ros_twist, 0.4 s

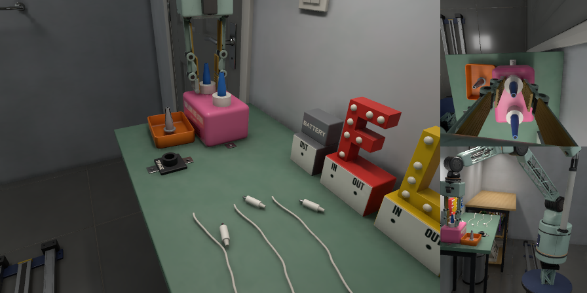R 754 618 125, 1 0 -100, 99 -16 1, 44. Camera 469 -69 369, 36 78 -51, 90 -43 -1

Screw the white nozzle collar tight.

twist: {linear: {x: 0.000, y: 0.000, z: 0.000}, angular: {x: 0.01, y: 0.02, z: -0.01}}
gripper: {position: 0.055}
